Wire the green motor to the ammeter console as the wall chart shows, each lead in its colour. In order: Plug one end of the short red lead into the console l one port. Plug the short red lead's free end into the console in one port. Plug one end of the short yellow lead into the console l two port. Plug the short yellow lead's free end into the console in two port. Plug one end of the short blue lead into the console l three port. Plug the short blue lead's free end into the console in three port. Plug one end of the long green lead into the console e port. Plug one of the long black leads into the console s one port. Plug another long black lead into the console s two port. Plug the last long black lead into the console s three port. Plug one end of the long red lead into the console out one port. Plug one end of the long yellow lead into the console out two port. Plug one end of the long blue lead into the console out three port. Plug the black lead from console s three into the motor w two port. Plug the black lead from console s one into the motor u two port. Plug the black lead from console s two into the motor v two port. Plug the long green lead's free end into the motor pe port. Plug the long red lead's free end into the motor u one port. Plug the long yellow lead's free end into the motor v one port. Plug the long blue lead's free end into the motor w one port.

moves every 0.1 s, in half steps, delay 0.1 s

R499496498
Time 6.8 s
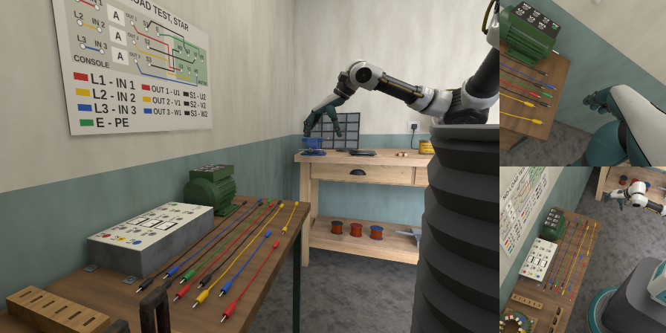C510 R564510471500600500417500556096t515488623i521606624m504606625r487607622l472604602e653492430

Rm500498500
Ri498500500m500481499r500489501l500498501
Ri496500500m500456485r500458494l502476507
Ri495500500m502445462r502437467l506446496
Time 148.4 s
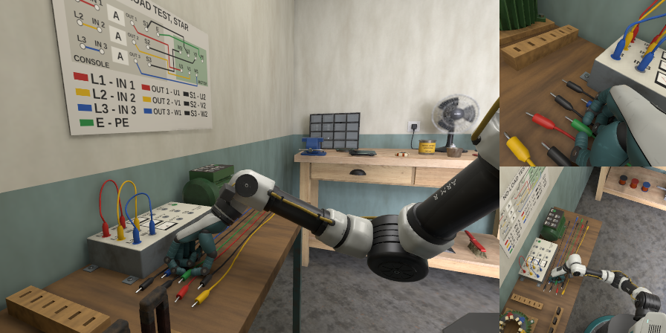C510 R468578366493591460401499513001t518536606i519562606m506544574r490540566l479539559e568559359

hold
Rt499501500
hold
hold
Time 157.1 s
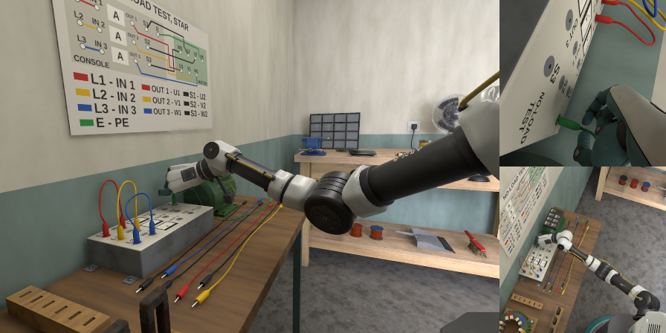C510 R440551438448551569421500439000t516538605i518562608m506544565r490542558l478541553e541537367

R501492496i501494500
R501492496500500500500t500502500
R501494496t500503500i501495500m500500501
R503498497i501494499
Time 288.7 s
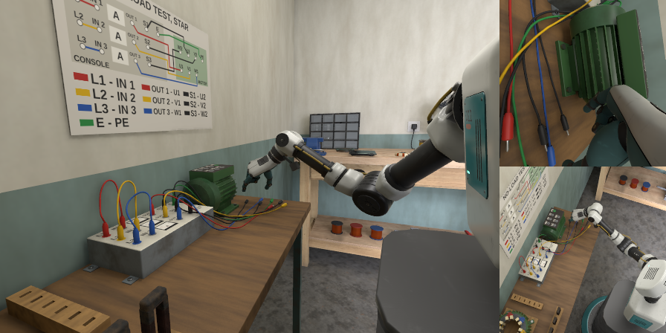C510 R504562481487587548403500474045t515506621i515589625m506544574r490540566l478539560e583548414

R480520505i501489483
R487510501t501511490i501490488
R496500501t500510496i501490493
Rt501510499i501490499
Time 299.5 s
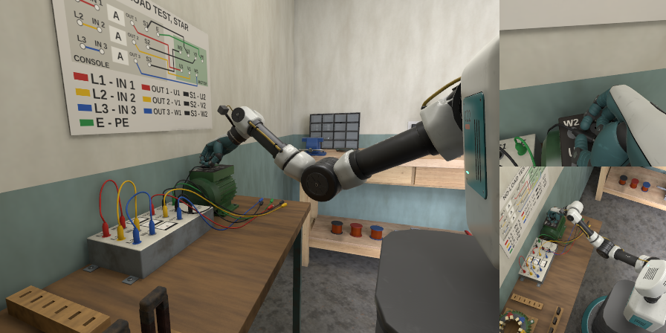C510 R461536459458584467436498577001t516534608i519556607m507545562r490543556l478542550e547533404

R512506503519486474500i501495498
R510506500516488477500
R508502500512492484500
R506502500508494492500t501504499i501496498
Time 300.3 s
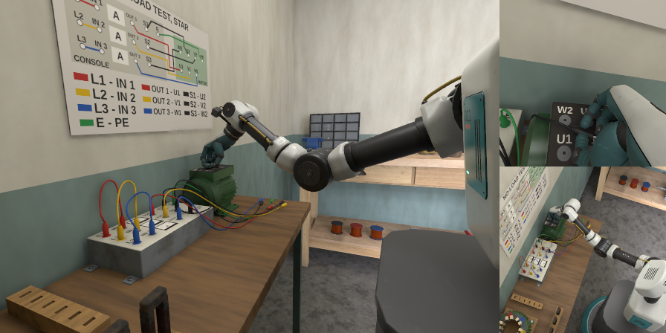C510 R464538460476594475429500570002t517534606i519558609m507545562r490543556l478542550e543528403

R499496496t500496500i499505499m500499507r500497503l500499503
Rt501500500m500499509r500499505l501498506
Rm500499507r500499503l500499504
R501492496i500499500m500500505r500500502
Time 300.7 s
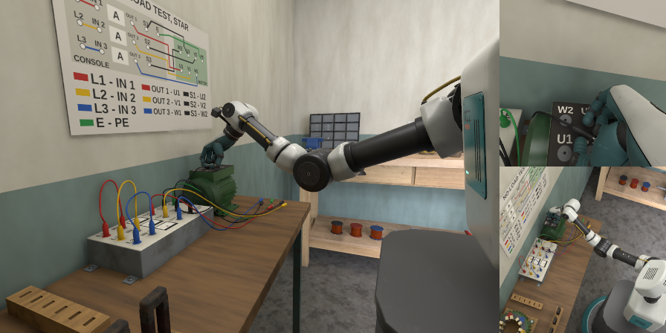C510 R464538460476594475429500570008t517531607i518564608m507543571r490541561l479540555e543528403

R501488496i500499500r500500503l500500502
R500482498505500497500r500500504
R500476498508498494500
R501474496515498489500l500500502
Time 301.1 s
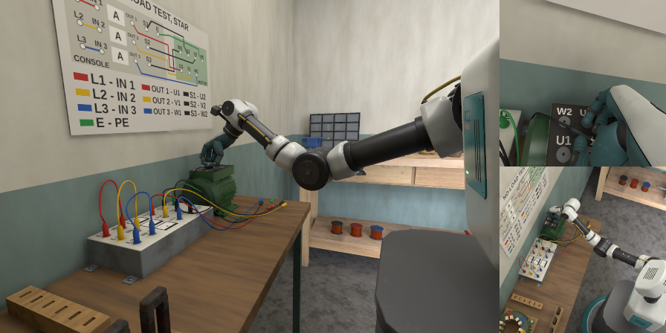C510 R464536461477595477429500570007t517531606i518563608m507543574r490541564l478540557e542528403

R501476494521496482500r500500502
R500482494526496478500r500499501
R500482494529496476500r500499501l501500501
R500484494529496476500
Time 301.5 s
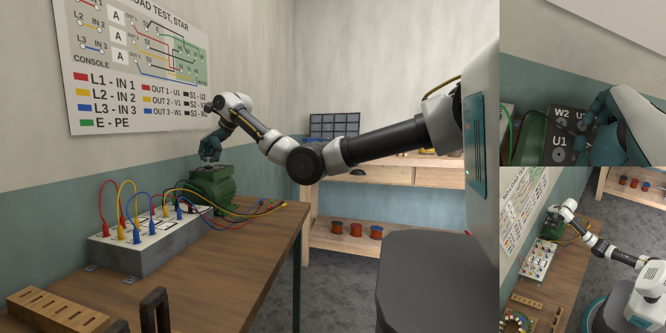C510 R464532461492599494426498568007t517531606i518563608m507543574r490540566l478540559e536523398

R501484496529494476500
R499486496529494476500
R500488494529496476500
R500486494529496476500
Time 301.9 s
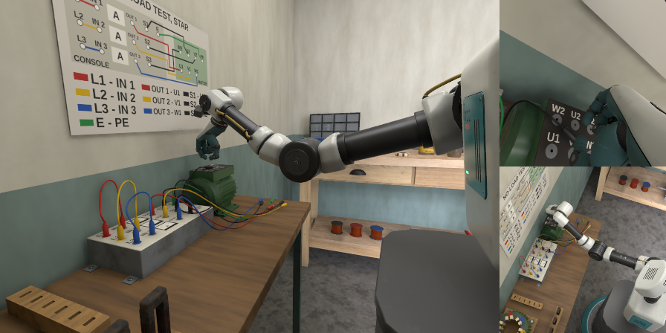C510 R465530461507599511424498565007t517531606i518563608m507543574r490540566l479540559e532521395

R501486494529496476500
R501486496529496476500
R501488496529496476500
R500488494527494476500
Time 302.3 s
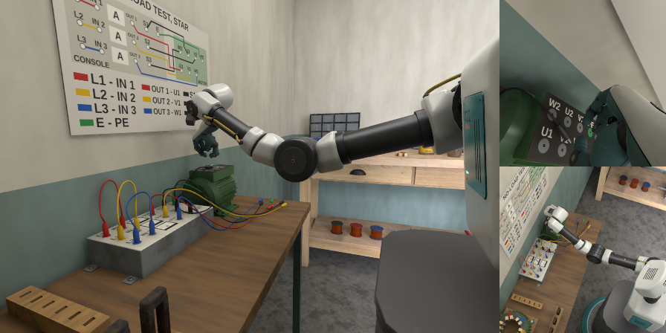C510 R465528461523592531422499562007t517531606i518563608m507543574r490540566l479540559e529520389

R501490494526496478500
R501490496521496482500
R501494496515498487500
R501494496510498492500
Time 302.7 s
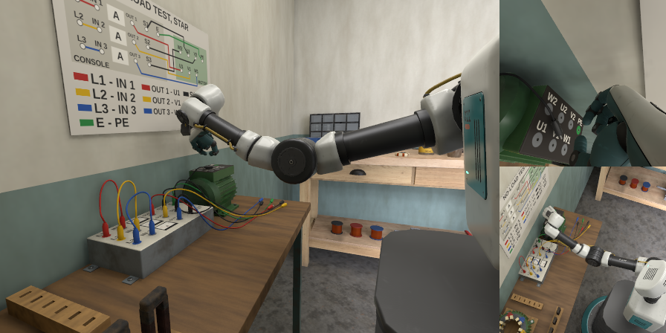C510 R466526462534582546420500560007t517531606i518563608m507543574r490540566l479540559e527520385

hold
hold
hold
R501508496498500501500
R499522496497502503500
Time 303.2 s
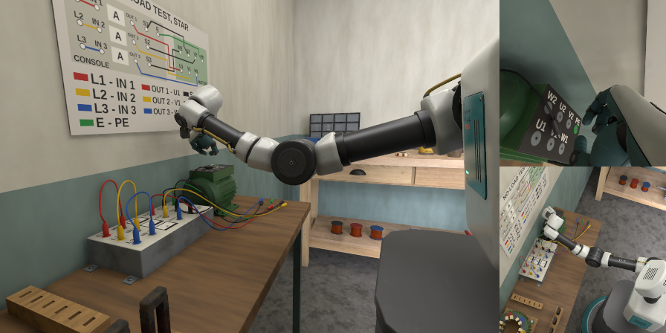C510 R466526462536580549419500559007t517531606i518563608m507543574r490540566l479540559e526520384

R497536495495502503500
R496540493495500503500
R498538493497500503500
R499530496
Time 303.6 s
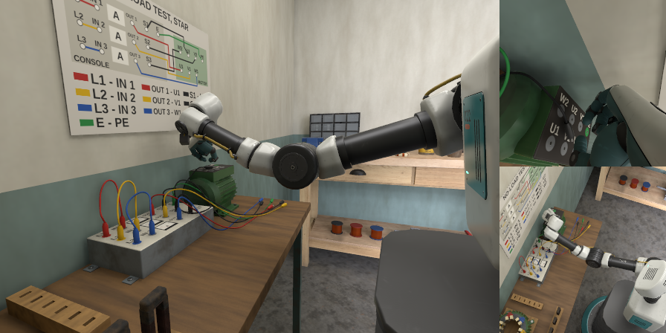C510 R465533461535582546420500560007t517531606i518563608m507543574r490540566l479540559e527523384

R501520496
R501514496t500505500i501495500
R500506498
hold
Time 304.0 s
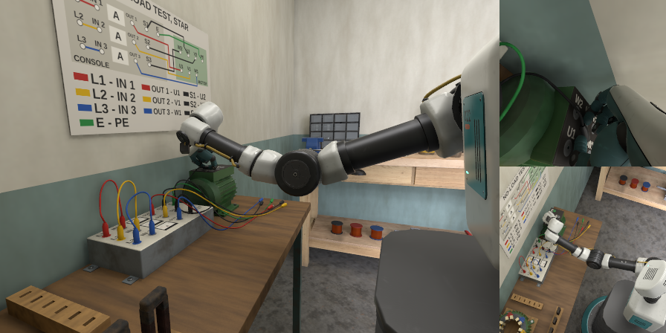C510 R465538461534582546420499560006t517532606i518563608m507543574r490540566l479540559e528526383

Ri500495500
R503506497t501498499i500498499
Rt501502498i501495498m500500498r500501498l500500499
Rt501506496i501493496m500500497r500500497l500500497
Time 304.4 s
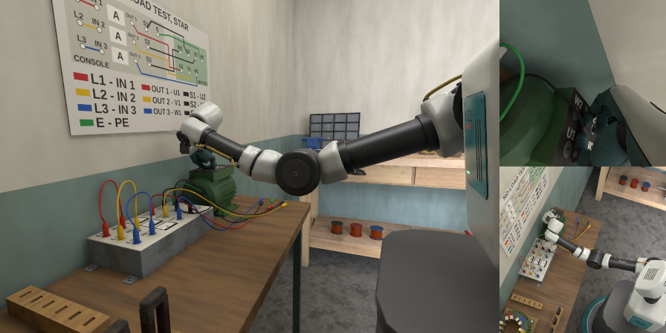C510 R464538461533582546420499560001t517535606i518559608m507543574r490540566l479540559e528526383

Rt501508496i501492496m500500497
Rt501509496i501492497m500500497r500500497
R501500496t502512494i502488495m500500497r500500497l501501498
R501494496t502513493i502487494m500500497l501501498
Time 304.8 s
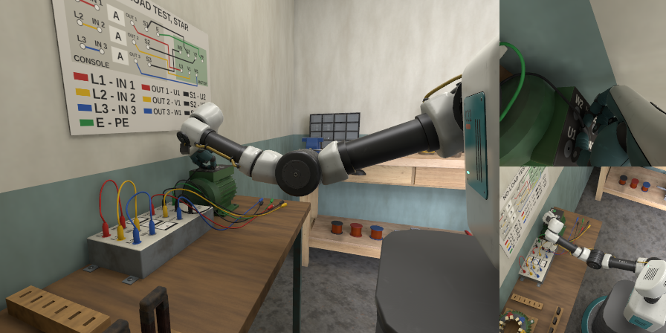C510 R465538461533582546420499560000t517535605i519558606m507544570r490540563l479540556e528526383

R501486496t503514492m500500497r500500497l500501498
R503474497498500501500t502515492i501486493m500500497l500500498
R501470494492502506500t503514493m500500497r500501497l500500498
R499464498488504514500t504512495i496490494m500500497l500500498
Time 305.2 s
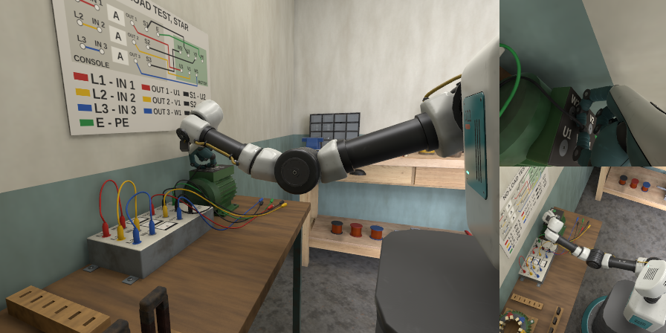C510 R465536461533583545420500560000t516537604i525555607m507544566r491540559l479541554e528525384

R499470498483506520500t504507497i497492495r499501498l500501498
R499476498477506525500t504505498i499494497m500501498r499501498
R499482498475506527500l500501499
R497484497475508527500m500501499r500501499
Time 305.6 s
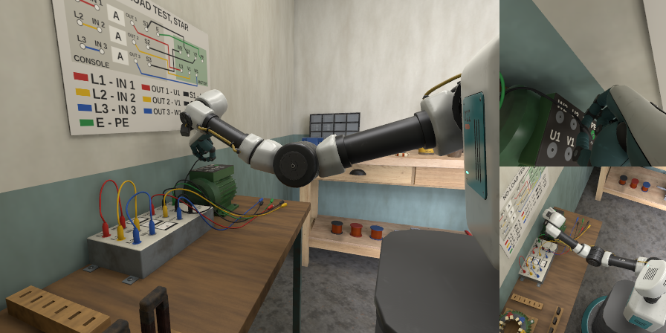C510 R464531460523591534423497563000t517536606i518557608m507544563r490541557l478541551e528522387

R497484497474508529500r500502499
R497484497474508529500
R497484497474506529500
R497484497475506527500
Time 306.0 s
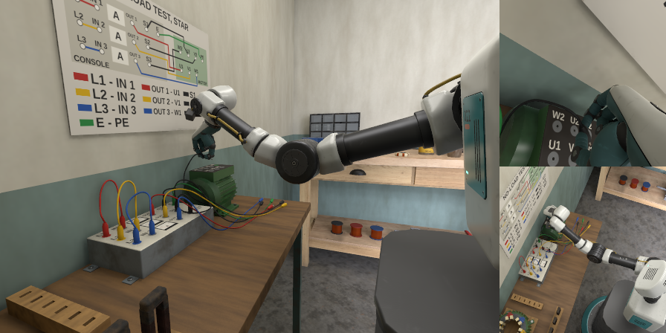C510 R462529460506599516427494568000t518535606i518557608m507545562r490543556l478542551e530521391

R497484497475508527500
R497484497475508527500
R495486497474506529500
R495486497474506529500
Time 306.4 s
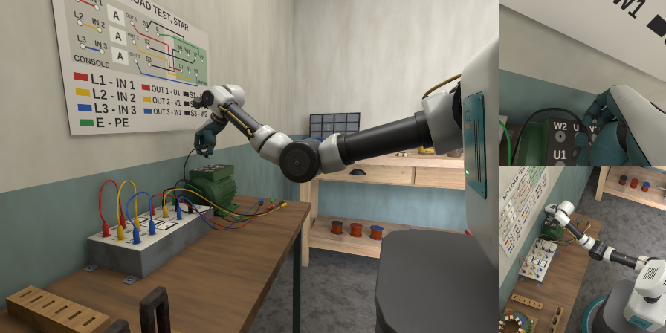C510 R460526459485599496433493574000t518535606i518557608m507545562r490543556l478542551e534522397

R495488497474508529500
R495488497475508527500
R493488496475508527500
R493488496474506529500
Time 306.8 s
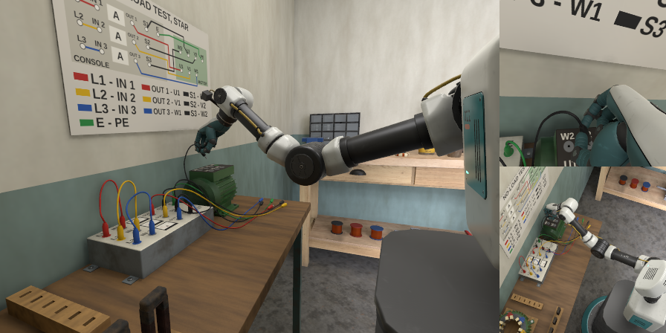C510 R458525458467593481437493578000t518535606i518557608m507545562r490543556l478542551e537524400

R493490496474506529500
R490490498474508529500
R489492495475508527500
R487494495475506525500
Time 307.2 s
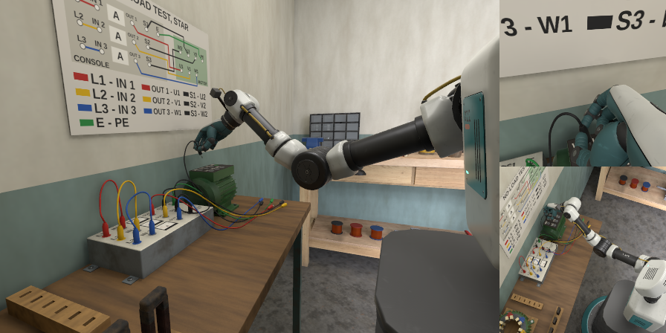C510 R455522458447578466443497582000t518535606i518557608m507545562r490543556l478542551e543529403

R489496495480506522500
R490496498486504515500
R495496497491502510500
hold
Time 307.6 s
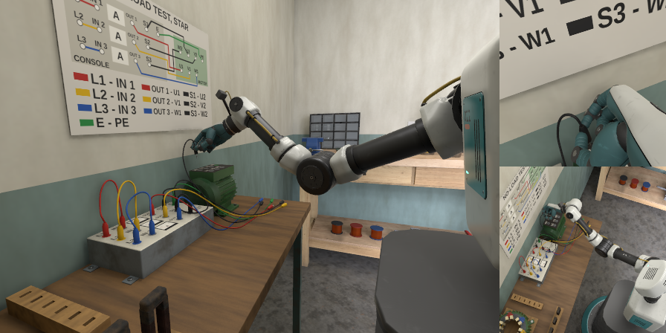C510 R452522457436566460446500584000t518535606i518557608m507545562r490543556l478542551e545531404

hold
R501496496
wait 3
R503500497
R505506495502500500500
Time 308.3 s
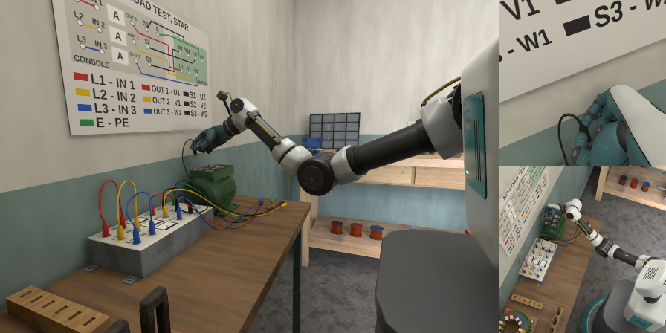C510 R452522457435564459446500584000t518535606i518557608m507545562r490543556l478542551e545531404

R510514494
R512520493504500499500
R514524493i502493495
R514522493504500501500
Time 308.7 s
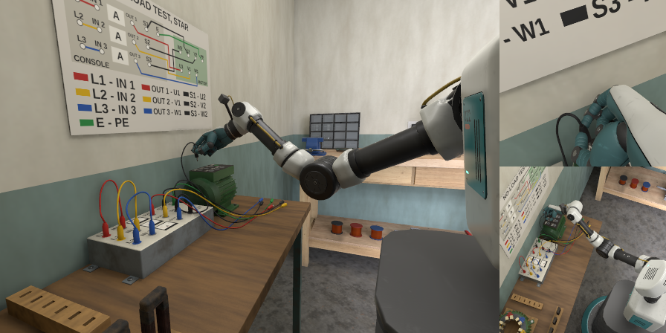C510 R454525456435564459446499584000t518535606i518557608m507545562r490543556l478542551e547534404

R512516495
R507510496
hold
hold
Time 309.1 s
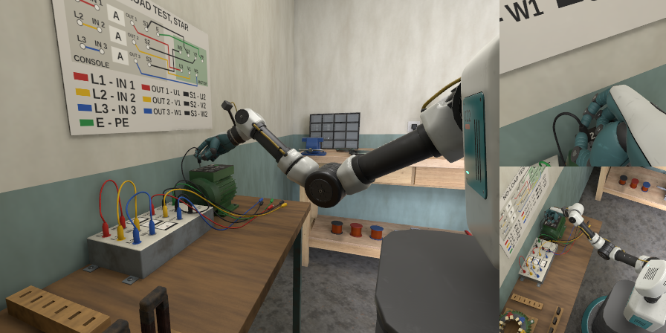C510 R456529456435565461446497584000t518535606i520556607m507545562r490543556l478542551e550539403

hold
R505500497501500504500
R507504498501500511500
R504508499
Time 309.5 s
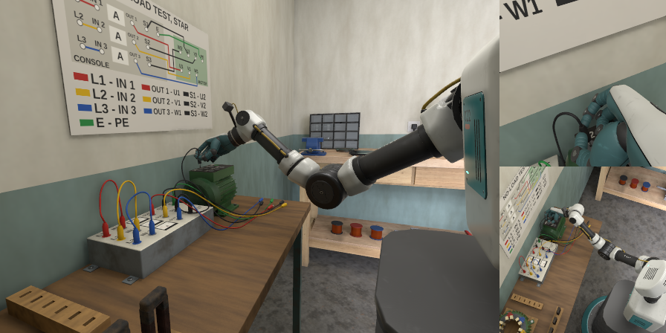C510 R456530456434564461447496584000t518535606i520556607m507545562r490543556l478542551e551539403

R500506498
R497504497
R495504497
R496502499
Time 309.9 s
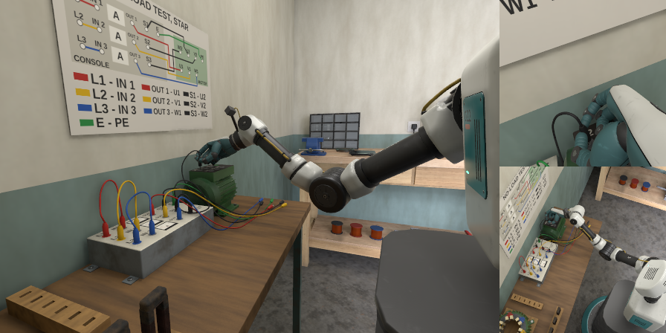C510 R456532456432562461447495584000t518535606i520556607m507545562r490543556l478542551e553541403

R499502498502500499500
R504502499506502491500
R507500498510502484500
R507502498t500508497i500492496
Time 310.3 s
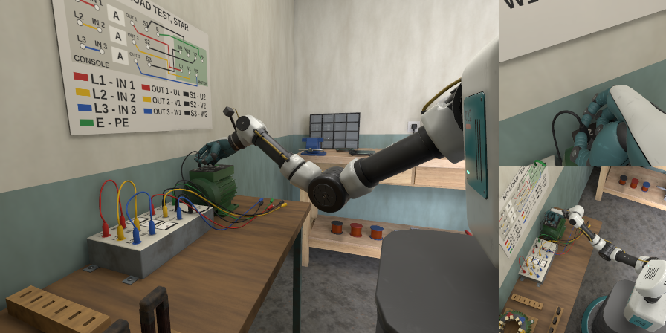C510 R456533456435567464447494585000t519535606i520557607m507545562r490543556l478542551e551541402

R503504497503500495500t501510496i501491495
R502504499t501511495i502489494
R502504499t501513494i503488493
Rt500514493i500486491
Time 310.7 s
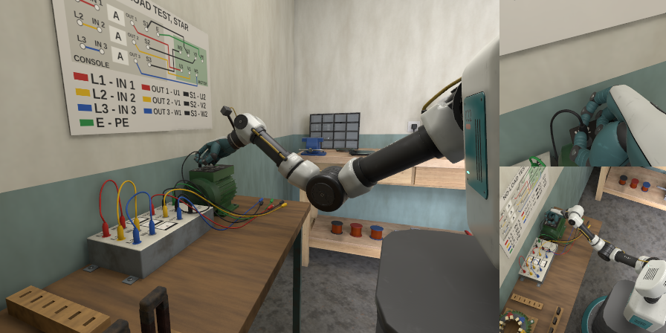C510 R456534456436569465447494585000t520536606i523556607m507545562r490543556l478542551e550540402

hold
hold
hold
hold
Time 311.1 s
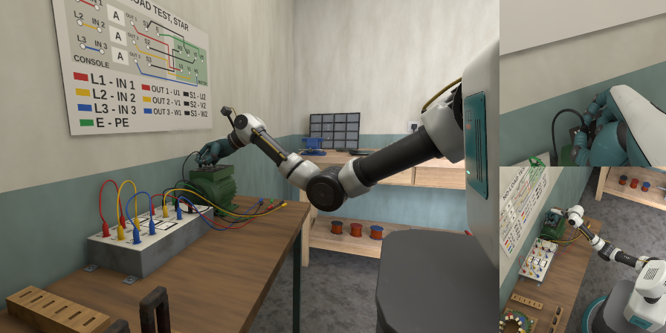C510 R456533456436569465447494585000t519536606i520556607m507545562r490543556l478542551e550540402

R501506496t501519488i503482486
R501512496t501521487i503481485
R501516496i504480485
R503516497
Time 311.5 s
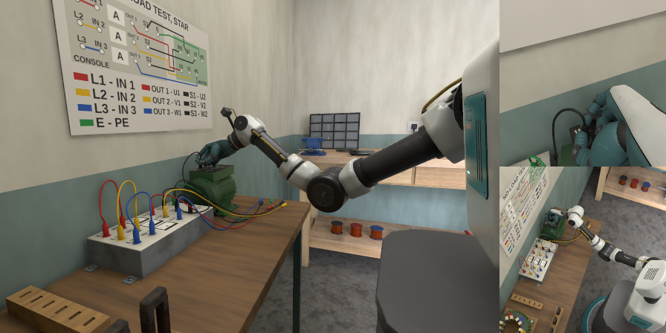C510 R456534456436568465447494585000t519537605i519556607m507545562r490543556l478542551e551541401

R503516497
Rt501519490
hold
hold
R501508496
